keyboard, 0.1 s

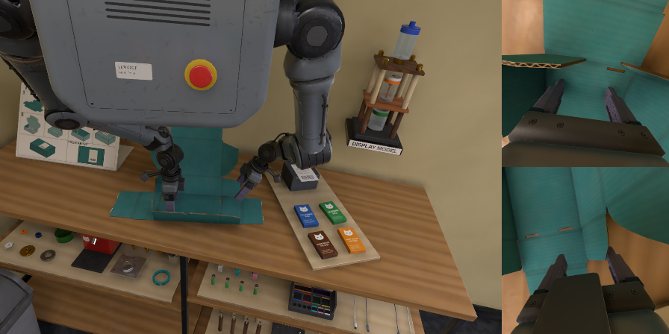R 37 799 988, -46 89 -1, -3 0 100, 76. L -202 821 902, 0 100 0, -4 0 100, 76. Base. Camera 836, 6 57 82, 99 -10 0

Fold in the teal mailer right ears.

R> a5 r4 s13
